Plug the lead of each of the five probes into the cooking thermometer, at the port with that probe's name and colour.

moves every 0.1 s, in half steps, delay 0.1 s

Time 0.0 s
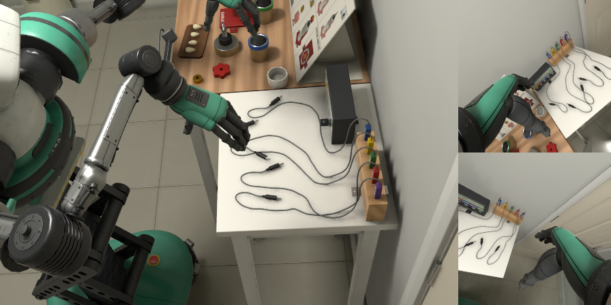C553 R471705417500600500598499479096t515488623i521606624m504606625r487607622l472604602e412678345 L478713501500600500402500521096t515512623i521394624m504394625r487393622l472396602e403718547

hold
R498492499 L498492499
R497476501e493472502 L498478499e497478501
R497460501e487450501 L497460501e496462500
R497450501e486440503 L497450501e496450500
R498456499e489448502 L498456499e496452500
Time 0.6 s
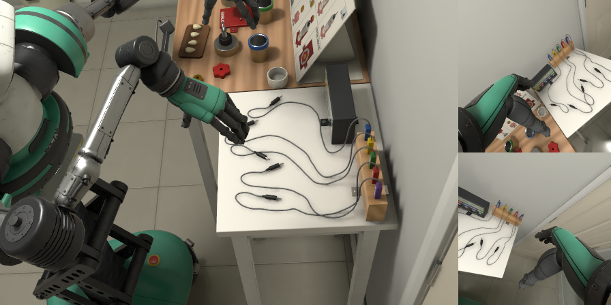C553 R471698417500600500598499479096t515488623i521606624m504606625r487607622l472604602e410669346 L477705501500600500402500521096t515512623i521394624m504394625r487393622l472396602e403711548

R501464498e491454501 L501464498e494456500
R503482499e494468500 L503480499e494472500
L504496500
hold
hold
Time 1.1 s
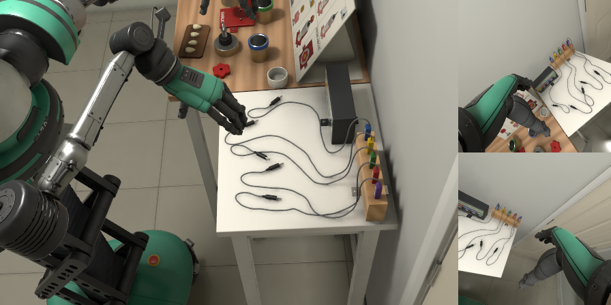C553 R471693417500600500598500479096t515488623i521606624m504606625r487607622l472604602e409662346 L478700501500600500402500521096t515512623i521394624m504394625r487393622l472396602e402704548

hold
hold
R500498500 B501498500
B506492499
B513483498
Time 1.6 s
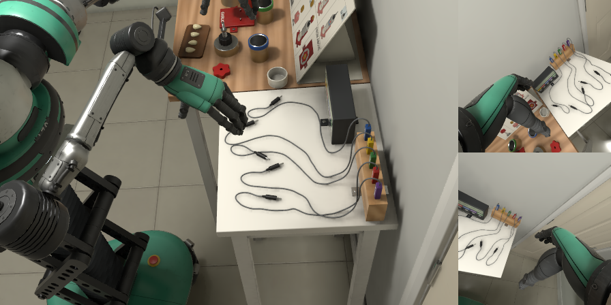C553 R471693416501600499598499479096t515488623i521606624m504606625r487607622l472604602e409662344 L478700500500600500402500521096t515512623i521394624m504394625r487393622l472396602e403704546

B520473497
B526464496
B531457495
B535453494
B538450494
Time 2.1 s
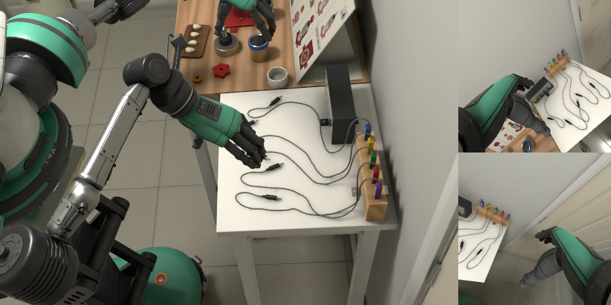C553 R481693390500600499597499477096t515488623i521606624m504606625r487607622l472604602e418662321 L489700475500600500403500523096t515512623i521394624m504394625r487393622l472396602e415704523

B538448494
B538448495
B536451495
B533456495
B528461495
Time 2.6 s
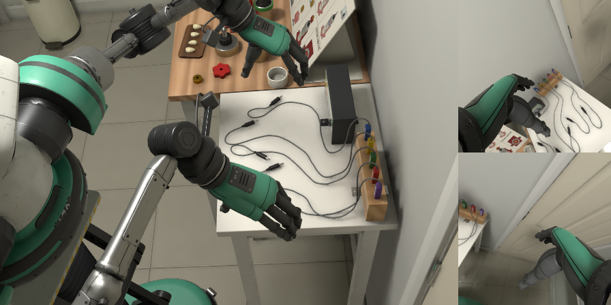C553 R494693356500600500597500475096t515488623i521606624m504606625r487607622l472604602e429662289 L504700440500600500403500525096t515512623i521394624m504394625r487393622l472396602e430704491

B523469496
B517478497
B510487499
hold
hold
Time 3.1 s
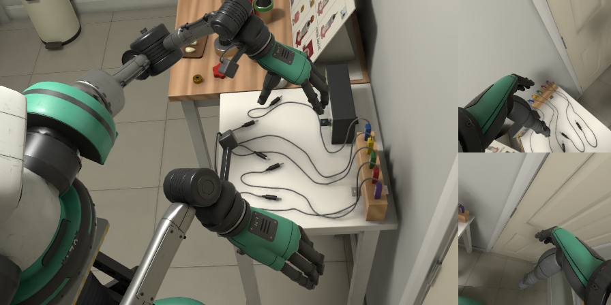C553 R499693343500600500597500475096t515488623i521606624m504606625r487607622l472604602e433662276 L510700427500600500403500525096t515512623i521394624m504394625r487393622l472396602e436704478

hold
hold
hold
hold
hold
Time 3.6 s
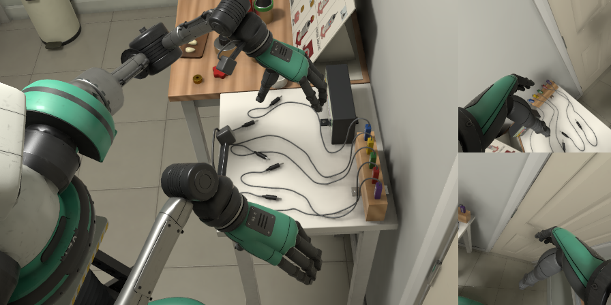C553 R499693344500600500597500475096t515488623i521606624m504606625r487607622l472604602e433662276 L509700428500600500403500526096t515512623i521394624m504394625r487393622l472396602e436704478

hold
hold
hold
Li499500500m500513500r500505501
Li496500500m500539491r500528499l501515506
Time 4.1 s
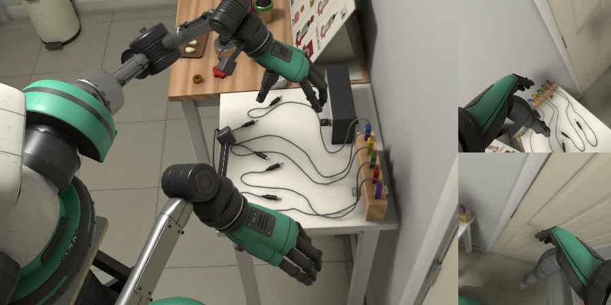C553 R499693344500600499597499475096t515488623i521606624m504606625r487607622l472604602e433662276 L509700428500600500403500525096t515512623i521394624m504394625r487393622l472396602e436704478

Li495500500m501556468r501560478l505546502
Li495500500m502546454r502558452l507563477
Lm502522460r504533448l506547454
Lr502508467l504518458
Li500499500l500500480
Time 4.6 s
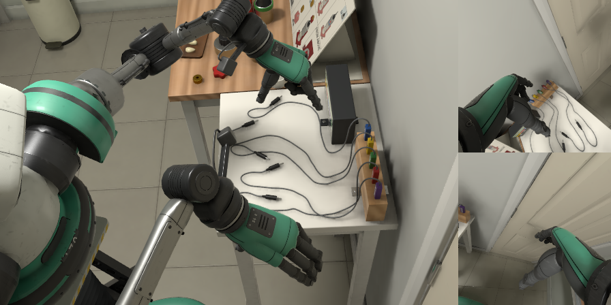C553 R499693344500600500597500475096t515488623i521606624m504606625r487607622l472604602e433662276 L509700428500600500403500525072t515512623i515395624m506456578r490460572l479463573e436704478

Lr500500498l501500496
Lr500500499l501500498
L497504503500498500500t500495502i500510502l500500497
L493510508498492499500t500489501i500512501
L487522518494484498500t500489501i500512500
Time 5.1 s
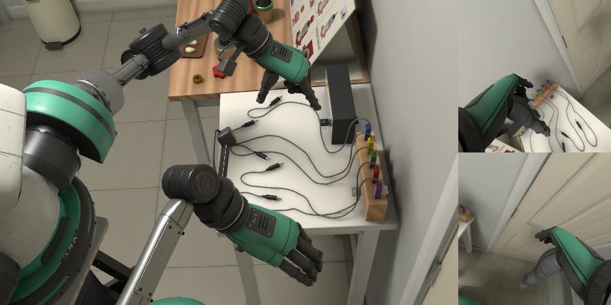C553 R499693344500600500597500475096t515488623i521606624m504606625r487607622l472604602e433662276 L509701429500600499403500523062t515507624i515404627m506456575r490460566l478461560e435706478

L480536531493476497500t500489500
L472548539491470496500t500491495i500508490
L471552542491466496500t500489489i501512483
L468554544491464496500t501488483i501511484
L468554544490464498500t501490486i501509491
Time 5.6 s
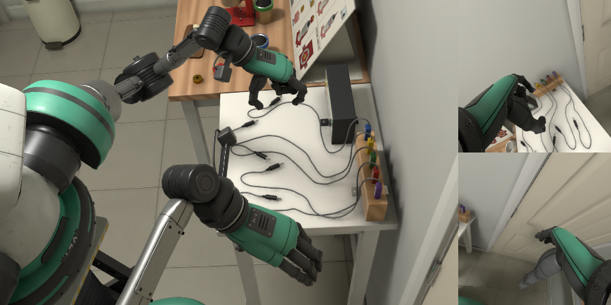C553 R499693344500600500597500475096t515488623i521606624m504606625r487607622l472604602e433662276 L503712438505600492400505499037t516490617i516421613m506456575r490460566l478461559e427723475

L468554544490464498500t501488492i501510498
L469554542491464496500t500490498i500505500
L469554542491464496500t500496500i501505500
L469554542493464497500t500499500i501504500
L469554542492464499500
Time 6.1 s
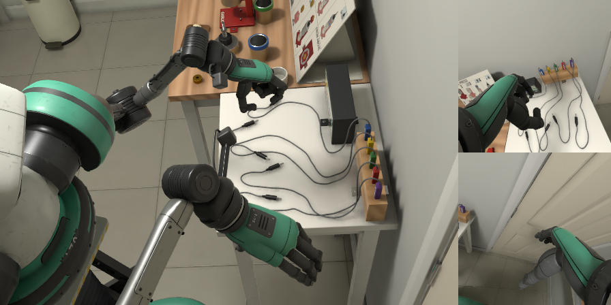C553 R499693344500600500597500475096t515488623i521606624m504606625r487607622l472604602e433662276 L494727449512598485407506465019t517477607i517431608m506456575r490460566l478461559e410740466

L469552542490464498500t500498500i500502500
L469554542491464496500t501496500
L469554542491464496500t500498499i500502499m500500499r500500499
L469558542491466496500t500499500i499500500m500501500r500499500
L471568542491466496500t500499499i500501499
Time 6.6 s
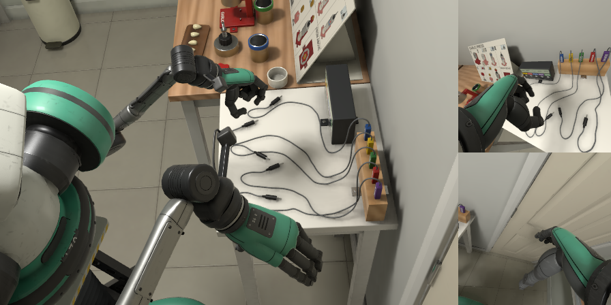C553 R499693344500600500597500475096t515488623i521606624m504606625r487607622l472604602e433662276 L486742461521596481424503435014t517474606i518434607m506456574r490460566l478461559e393750454

L475582538491468496500t500499500i500499500e434510447
L479596526493476497500e425490472
L487602518496484499500m500499500e424474497
L491600512498490499500e441468510
L496582505e460474510
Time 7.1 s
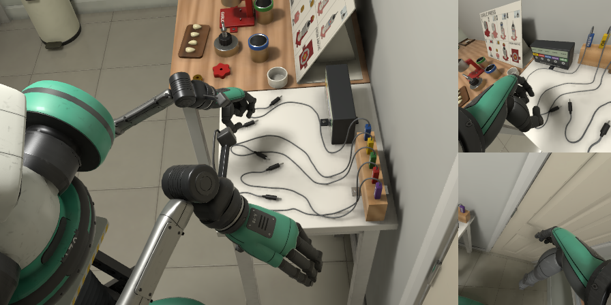C553 R499693344500600500597500475096t515488623i521606624m504606625r487607622l472604602e433662276 L481769469527594480441500419013t517473606i517434607m506456574r490459566l478461559e372748445

L497556501e480488501
L500532500e493500495
Le499502497
hold
hold
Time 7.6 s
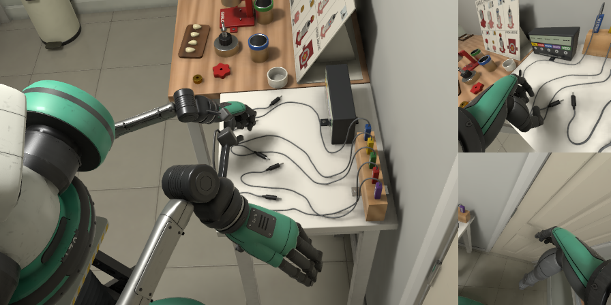C553 R499693344500600500597500475096t515488623i521606624m504606625r487607622l472604602e433662276 L481777469528594480441500419014t517473606i517434607m506456574r490459566l478461559e369747445

hold
hold
L503504497500502500500t500498500
L507508494502508501500t501495499i501504499m500500499r500500499
L513516488503518503500t500498500i500502500m500501500r500501500
L521524484505524504500t500498499i500503499
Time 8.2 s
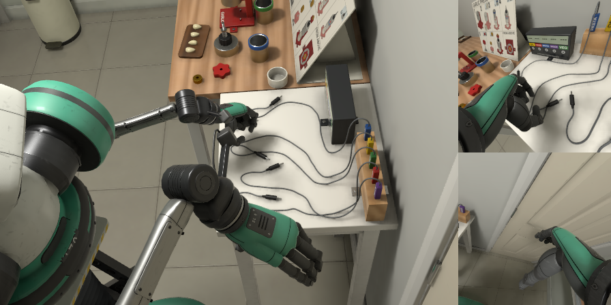C553 R499693344500600500597500475096t515488623i521606624m504606625r487607622l472604602e433662276 L482779468525595480436501423009t517470606i518436607m506456574r490460566l478461559e370746447

L523530483505528504500t501492497i501507497m500500497r500500497l501499498
L524530481505532504500t500501500i500500501m500499500r499500500l501500500
L524530481505532504500t501497499i501504499m500500499r500500499l501500499
L522532483505526504500t499503502i499497502m500500502r500500502l500500501
L513534488503516503500l500500501
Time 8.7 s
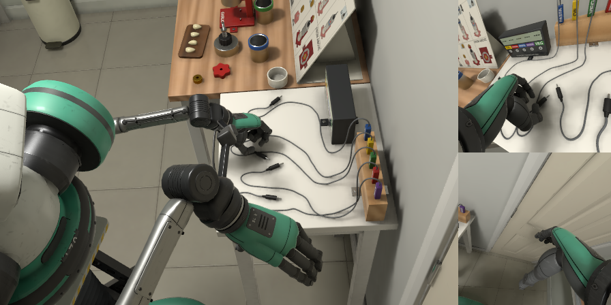C553 R499693344500600500597500475096t515488623i521606624m504606625r487607622l472604602e433662276 L488788463515597479417501444004t518467605i518439606m507457573r490460565l479461559e375744455

L504532495r500500501
L500524500t500501501
L500518500
hold
L498506499
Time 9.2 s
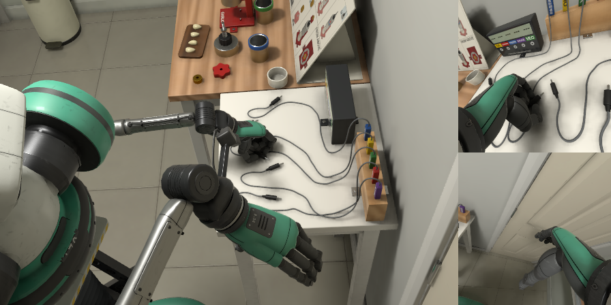C553 R498693344500600500597499475096t515488623i521606624m504606625r487607622l472604602e433662276 L489793462515597479416501446007t517469606i518437607m507456574r490460566l479461560e376745455

Lt500501500i500499502
hold
Lt500497500i500501502
Lt500495500i500504501
hold
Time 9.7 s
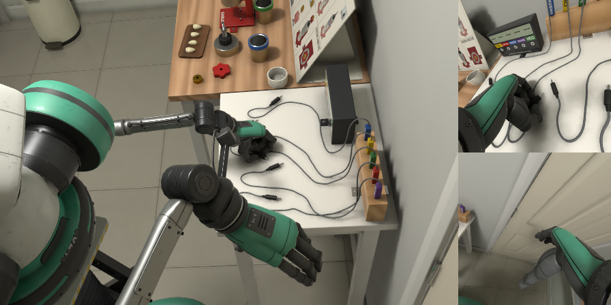C553 R499693344500600500597499475096t515488623i521606624m504606625r487607622l472604602e433662276 L489793463515597479416501446005t517467606i518438607m507456574r490460566l479461560e376745454

Lt500497500i500499501
Lt500501499i500501500
Lt501497497i501505498m500500498r500500498l500499498
Lt501493496i501509497m500500497r500500497l501500497
Lt501492496i502509496m500500497r500500497l501500497
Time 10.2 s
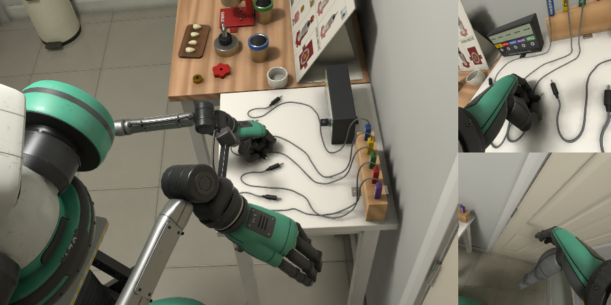C553 R499693344500600500597500475096t515488623i521606624m504606625r487607622l472604602e433662276 L489793463515597479416501446000t518464605i519441606m507456572r490460565l479461558e376745454

Lt501492497i501508497m500500497r500500497l501499497
Lm500500497r500500497l501500498
Li501508497m500500497r500500497l500500498
Lm500500497r500500497l500500498
Lm500500497l500500498
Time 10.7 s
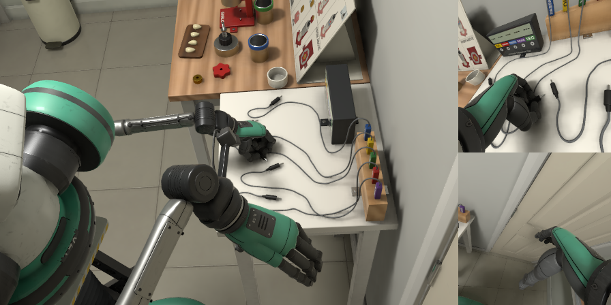C553 R499693344500600500597500475096t515488623i521606624m504606625r487607622l472604602e433662276 L489793463515597479416501446000t517463605i519442606m507456568r490460560l479460554e376745454

Lt501493497m500500497r500499497l500499498
L496504499
L496496499m500499497l500499499
L498484499i502509496r499499499l500499499
L500458500e499488515
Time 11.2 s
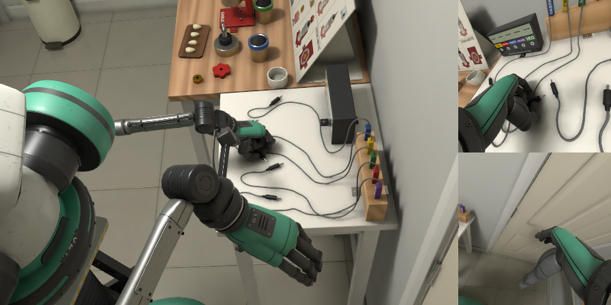C553 R499693344500600500597500475096t515488623i521606624m504606625r487607622l472604602e433662276 L489792462514597479416500446000t517463605i519442607m507456563r490459557l478459552e376744455

L502440501500498500500t502492496r500499499l500499499e502486518
L507442505497488501500e514500509
L516454508492476503500e528514500
L521476512492468503500r500498499
L525494514492466503500
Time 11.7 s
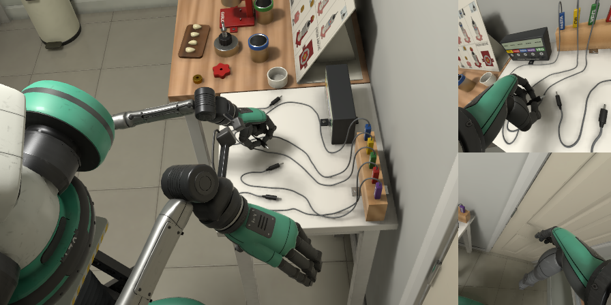C553 R499693344500600500597500475096t515488623i521606624m504606625r487607622l472604602e433662276 L491780464516596478423498436000t517463605i520442607m507455563r490458556l478458551e379744457

L523504513492466505500
L523502513492466505500
L523502513492466503500
L523504513494466504500
L522504510493466506500
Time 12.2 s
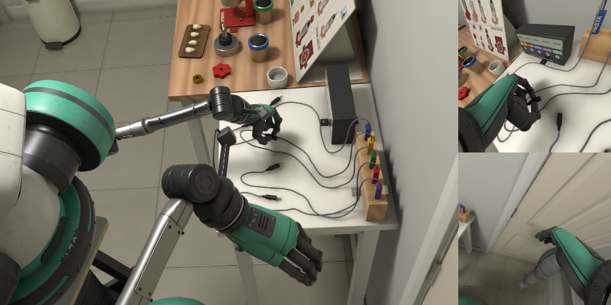C553 R499693344500600500597499475096t515488623i521606624m504606625r487607622l472604602e433662276 L498780467520595476448489415000t517463605i520442607m507455563r490457556l478458551e390750453

L522504510492466505500
L523502513492466503500
L523502513492466503500e547504494
L523504513492466503500
L523504513492466503500
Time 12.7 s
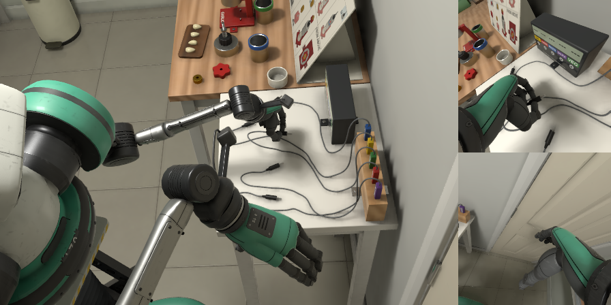C553 R499693344500600500597500475096t515488623i521606624m504606625r487607622l472604602e433662276 L504781471524594476478481404000t517463605i520442607m507455563r490457556l478458551e403753449

L522502510492468505500
L520502510494472504500
L514502508497478503500
L509500505497486501500
hold
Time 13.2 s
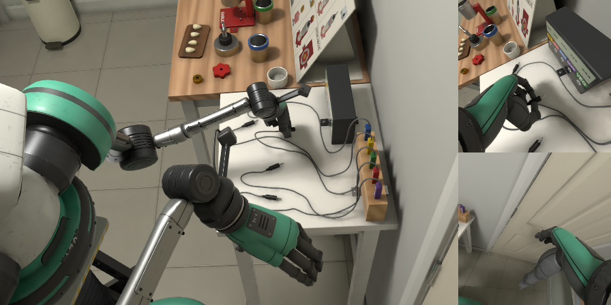C553 R499693344500600500597500475096t515488623i521606624m504606625r487607622l472604602e433662276 L509782473527593477505474403000t517463605i520442607m507455563r490457556l478458551e415753446

hold
L500500500
hold
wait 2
L513502501500502500500
L530506501500504500500
